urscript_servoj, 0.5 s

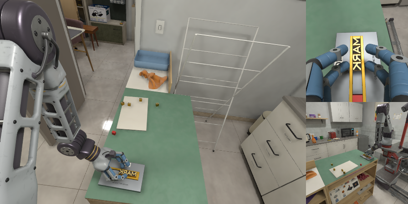R joints -11 45 140 -81 44 -84, 555 -113 63, -2 -71 -71, -100 4 0, 31, tips 18 -23 147, 18 23 147, -18 24 147, -18 -23 147. Torso joints 505. Base. Camera 298 -204 730, 74 0 -68, 9 -99 10
servoj([-0.1931, 0.7807, 2.4363, -1.4187, 0.7733, -1.4598])
rq_move(193)
set_thumb([0.018, -0.023, 0.147])
set_index([0.018, 0.023, 0.147])
set_middle([-0.018, 0.024, 0.147])
set_ring([-0.018, -0.023, 0.147])
set_torso([0.505])
set_base([0.000, 0.000, 0.0000])

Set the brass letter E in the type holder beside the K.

servoj([-0.1225, 0.6791, 2.3532, -1.2191, 0.7712, -1.4224])
rq_move(192)
set_thumb([0.018, -0.024, 0.146])
set_middle([-0.018, 0.024, 0.146])
